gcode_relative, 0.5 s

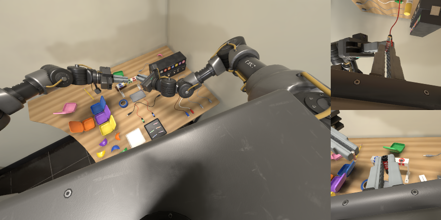R 587 -59 1015, 81 51 -28, 53 -85 0, 10. L 584 16 1031, -7 -89 -45, 100 -8 0, 6. Base. Head -22 64. Camera 108 -23 1532, 40 -16 -90, -38 -93 0

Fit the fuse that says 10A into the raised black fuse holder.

T1 G91 G1 X28.1 Y37.0 Z-3.4 A7.3 B-10.8 C1.1 S0.3
T2 G91 G1 X34.5 Y-21.0 Z24.7 A-12.2 B1.1 C-5.0 S5.6
